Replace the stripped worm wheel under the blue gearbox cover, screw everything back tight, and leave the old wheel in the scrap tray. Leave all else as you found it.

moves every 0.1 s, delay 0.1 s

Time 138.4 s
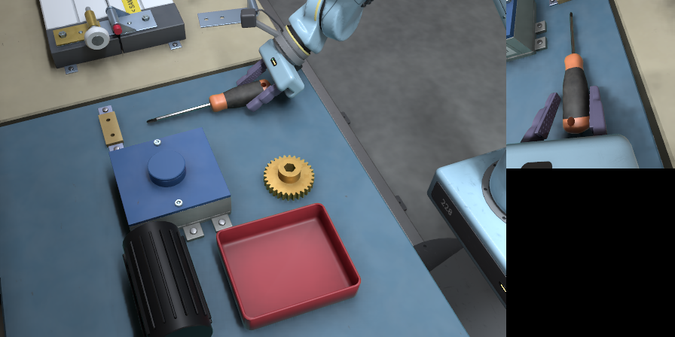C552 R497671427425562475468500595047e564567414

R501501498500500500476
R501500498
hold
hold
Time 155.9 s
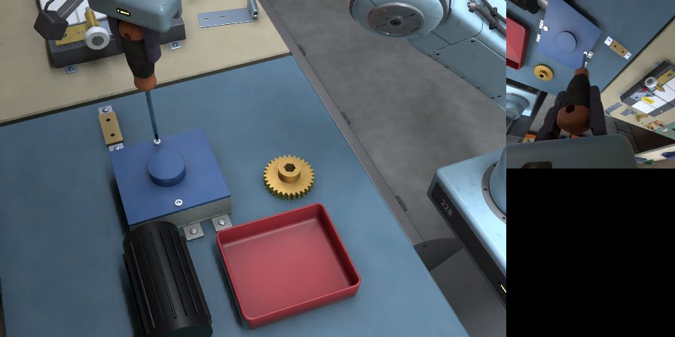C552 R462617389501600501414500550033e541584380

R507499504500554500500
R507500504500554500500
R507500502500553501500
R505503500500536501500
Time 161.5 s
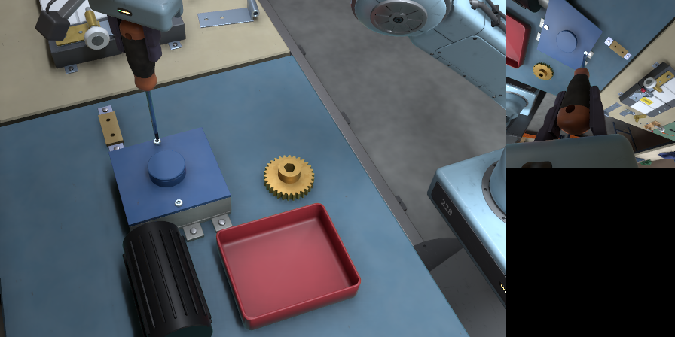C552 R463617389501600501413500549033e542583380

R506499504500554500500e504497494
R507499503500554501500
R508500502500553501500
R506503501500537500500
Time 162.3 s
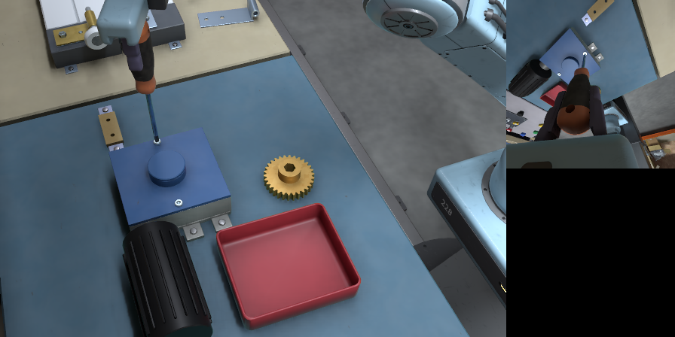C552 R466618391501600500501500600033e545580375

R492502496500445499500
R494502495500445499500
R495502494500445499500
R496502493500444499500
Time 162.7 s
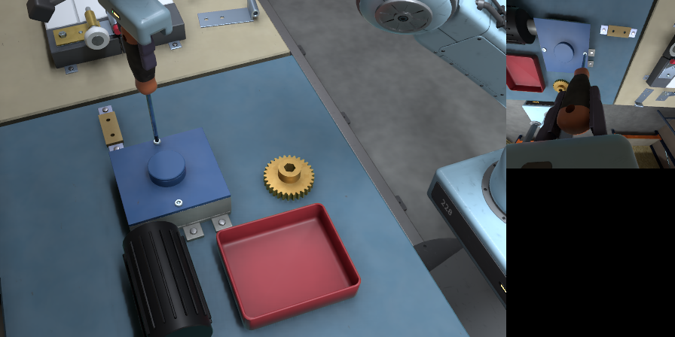C552 R463618390501600502430499571033e543582379

R497502492500443499500
R499502492500443499500
R501502491500442499500
R503502492500441500500
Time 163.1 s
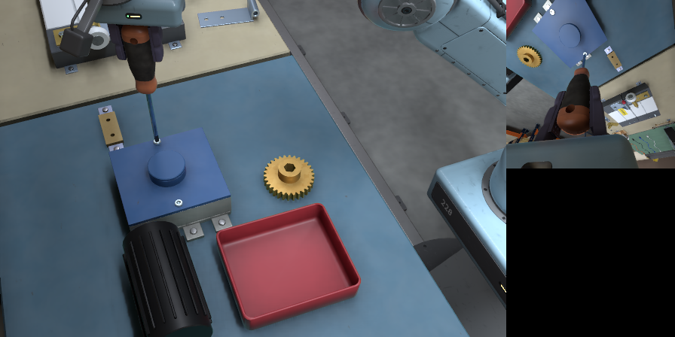C552 R462618386500600502400500495033e543582381

R505502493500441499500
R506502494500442499500
R507502495500442499500
R507502497500443499500
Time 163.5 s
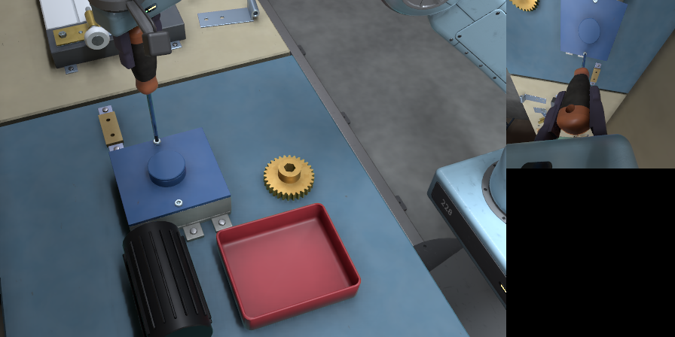C552 R464618383498600501439500420033e546578383

R507502499500445499500
R508502501500446499500
R508502502500447500500
R507502503500448499500
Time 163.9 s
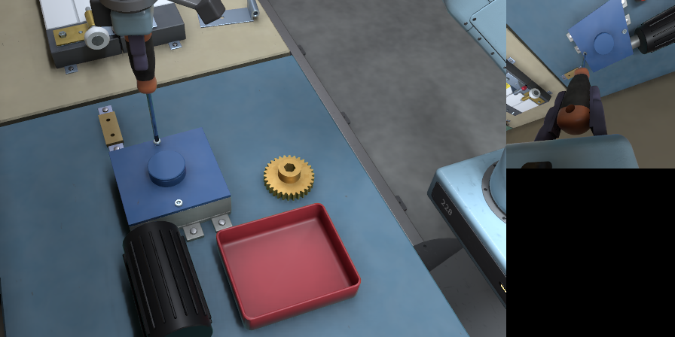C552 R468618383498600500519500402033e550574387

R505502505500448499500
R504502506500448499500
R503502507500449499500
R502502507500450499500
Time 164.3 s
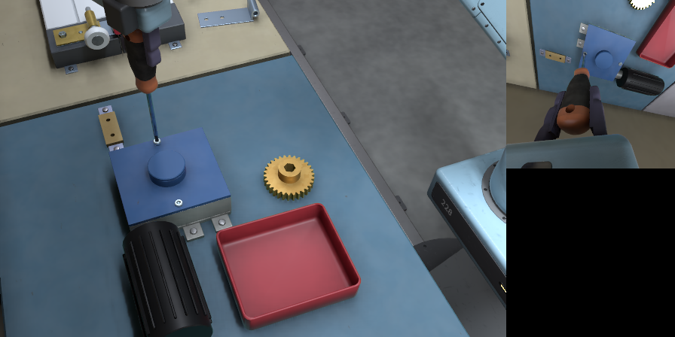C552 R470618385499600499583500444033e552572392

R501499505500463499500
R501495502500484500500
R500493499499509500500
R500495496499533500500
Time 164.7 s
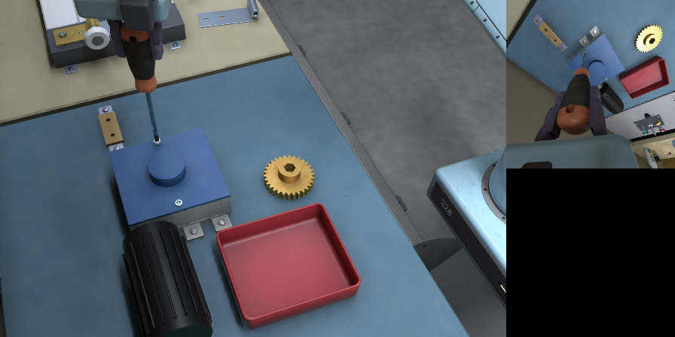C552 R471617387500600498600500493033e552572394

R497499494500547500500
R496499493500550500500
R496499494500550500500
R495500495500551500500
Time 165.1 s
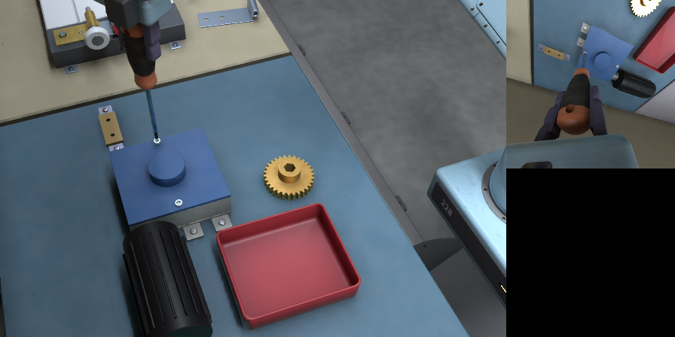C552 R470616385499600498577500437033e552572391

R494500496500552500500
R492500498500553500500
R492500499500553501500
R492500501500554501500
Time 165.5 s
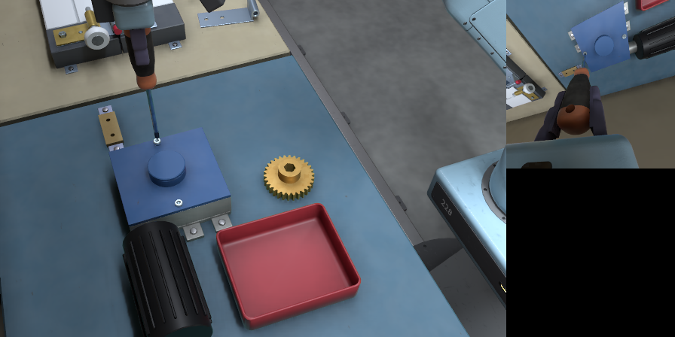C552 R467616383499600500509500400033e549575386

R493499502499556500500
R493500504499557500500
R494500505500557500500
R496500506500556500500
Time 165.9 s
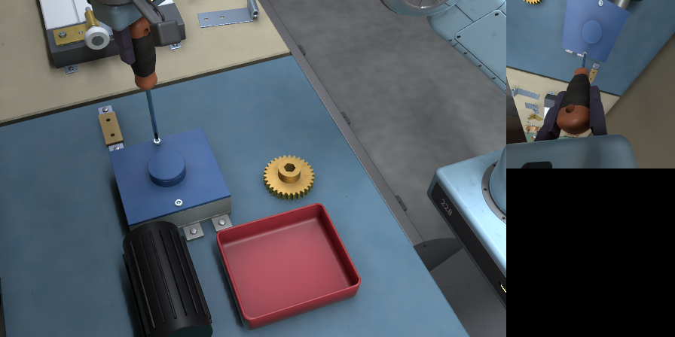C552 R464616384499600501432500427033e545579382

R497500507500556500500
R499500508499556500500
R500500509499557501500e497503502
R502500508500556501500e500500501
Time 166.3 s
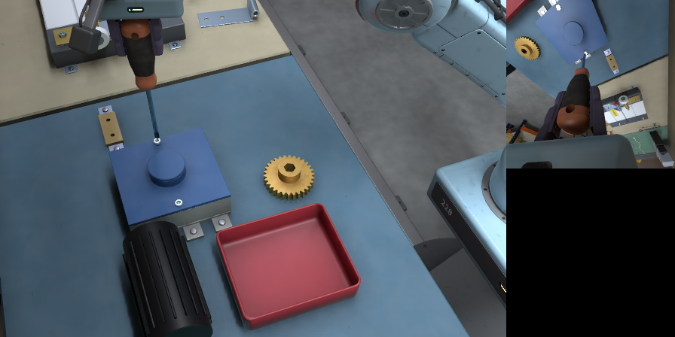C552 R462616387500600502400500504033e542583381

R503500507500555500500e501499498
R505500506499554500500e502498495
R506500506499554500500e504496493
R507499504500554500500e505496492
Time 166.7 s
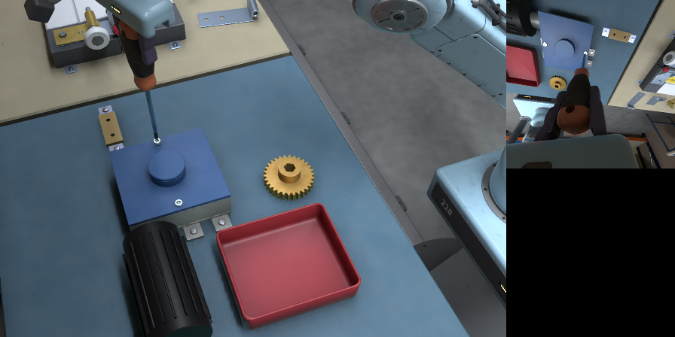C552 R464616390501600501436500577033e542583380

R507499502500553500500
R506500501500542500500
R504499500500521501500
hold
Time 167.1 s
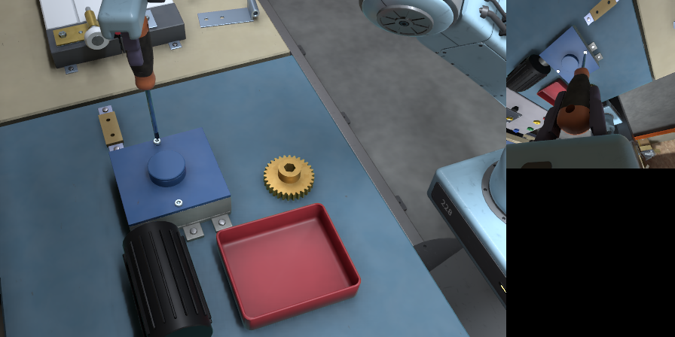C552 R466616391502600500506500600033e544581376

R500499500500500500500
hold
hold
R500505500
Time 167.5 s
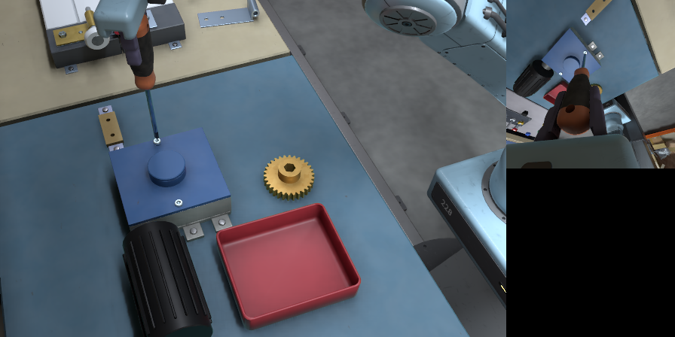C552 R466616391502600500510500599033e544581376

R499510501500496500500
R496507500500477500500
R493503499500457499500
R492503498500448499500
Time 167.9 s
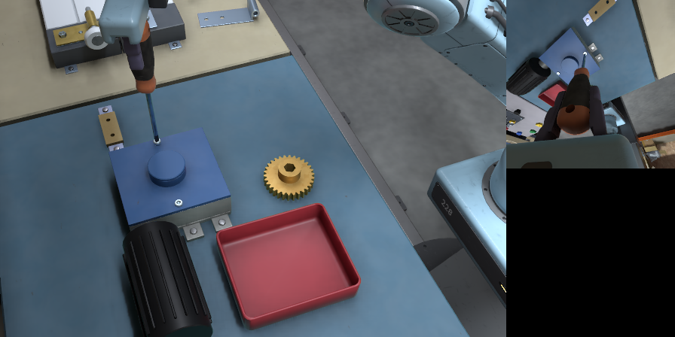C552 R466618391501600500496500600033e544580376

R493503497500445500500
R494503495500445500500
R494503494500446499500
R496503493500445499500
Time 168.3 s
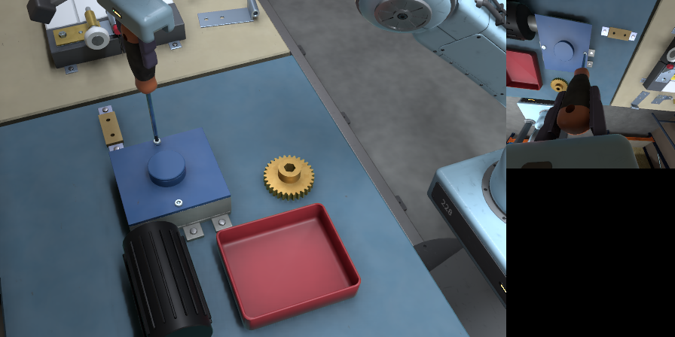C552 R463618390501600501426500567033e542582380

R498503492500445500500
R499503492500444500500
R500503492500443499500
R502503493500442499500
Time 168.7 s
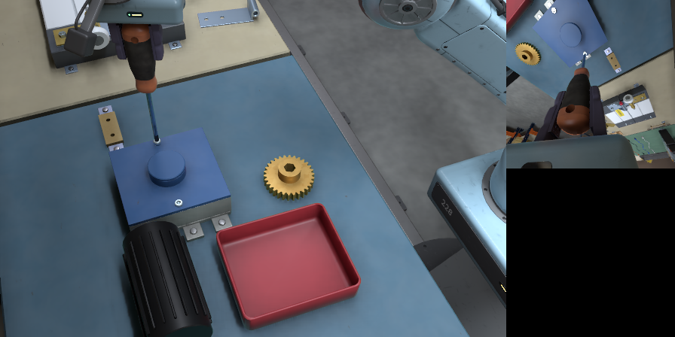C552 R462618387500600501400500491033e543582382

R505503493500442500500
R506503495500442500500
R506503496500443499500
R507503497501443499500
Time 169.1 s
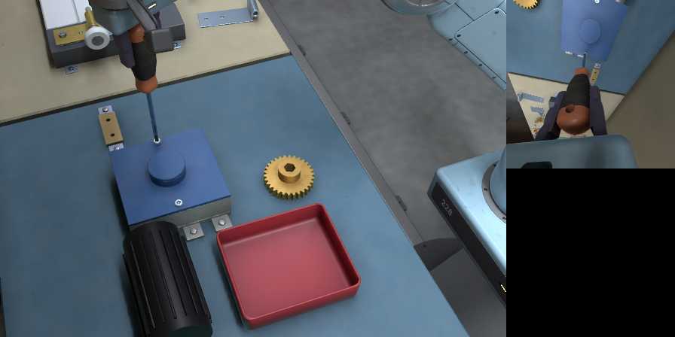C552 R464618384498600500442499418033e546578384

R508503499501444500500
R507503501500445500500
R506503503500447499500
R506503504500447499500
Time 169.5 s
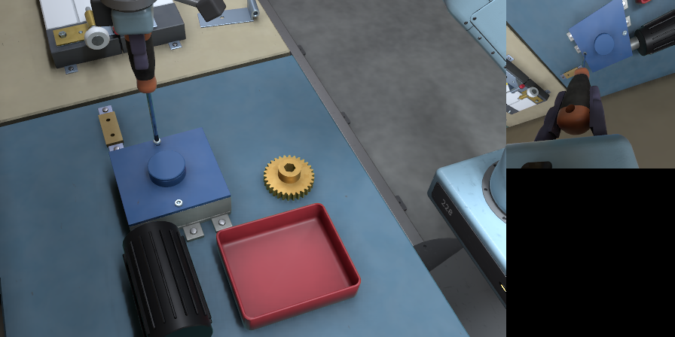C552 R468618383498600499522500402033e550574387

R505503505500447500500
R504503506500448500500
R503503507500449500500
R502503507500451500500
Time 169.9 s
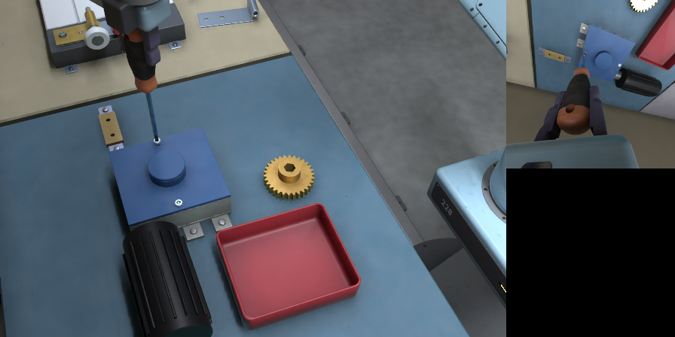C552 R470618385499600498584500446033e552572392

R500500505500466500500
R500496502500487499500
R499494498500514500500
R499496495500537501500
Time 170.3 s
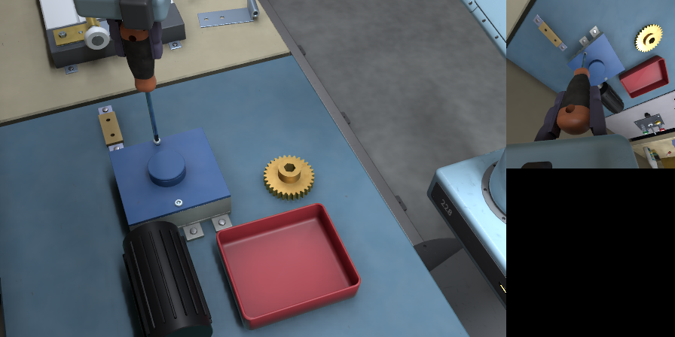C552 R470617387501600498600499492033e552573395

R498499494500547500500
R496500494500550500500
R495499494500551500500
R494500495500552500500
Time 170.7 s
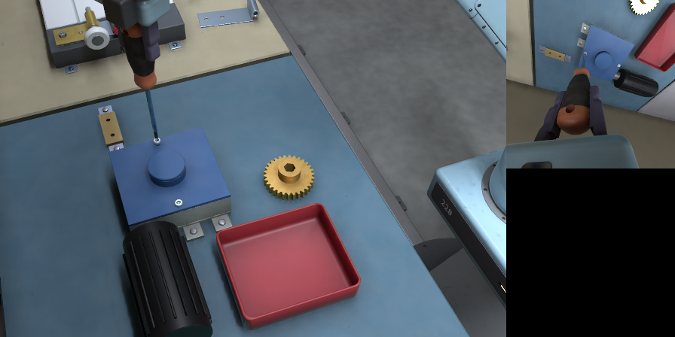C552 R469616385499600499575500434033e551573391

R493500497500552500500e494506493
R493500498500553500500e493507494
R493500500500554500500
R492500500500556500500
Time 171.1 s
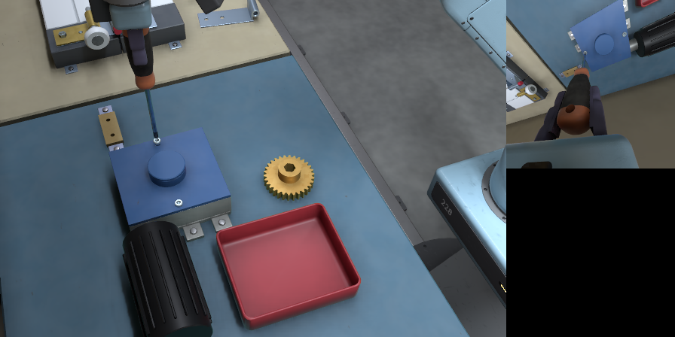C552 R467616383499600500506500400033e549575387

R492499502500556501500
R493500504500556501500
R495500506499556500500
R496500507499557500500
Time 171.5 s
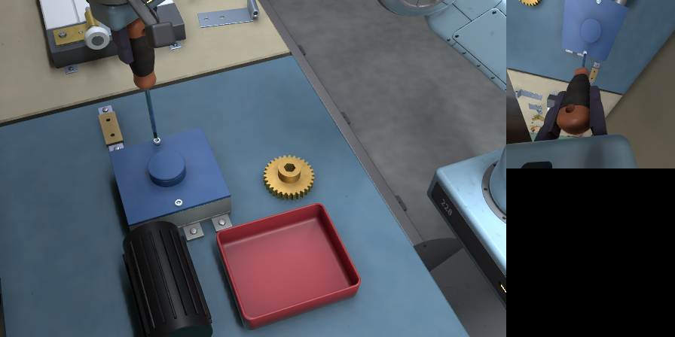C552 R463616384499600501429500430033e545579383

R497500508500556500500
R499500508500555500500
R500500508500555500500
R503499507500554501500
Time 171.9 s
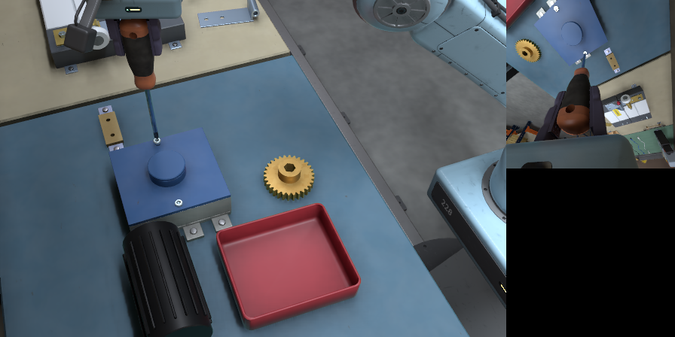C552 R462616387501600502400500508033e541583382

R504500507499553501500
R505500506499554500500
R506500505500554500500
R507500503500554500500
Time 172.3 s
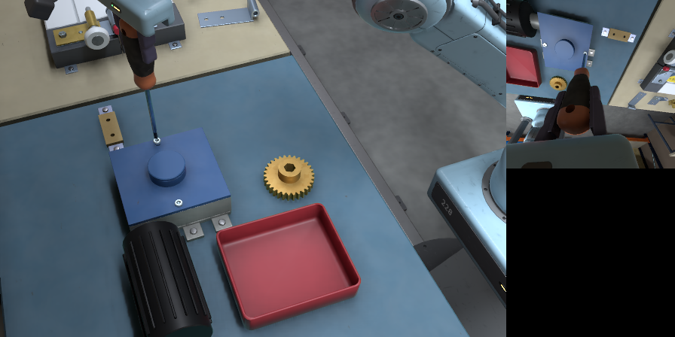C552 R463616390501600501438500578033e542583380

R508499502500555500500
R506503502500540500500
R503507500500518500500
R500506500500495501500
